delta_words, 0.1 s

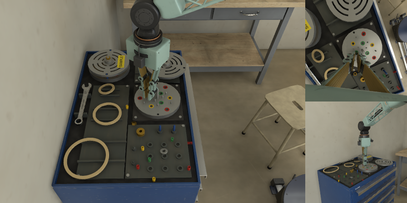R -14 704 678, 0 100 0, 84 0 -55, 8. Camera 763, 0 74 67, 100 0 0

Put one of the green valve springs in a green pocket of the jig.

R down 6 close 8
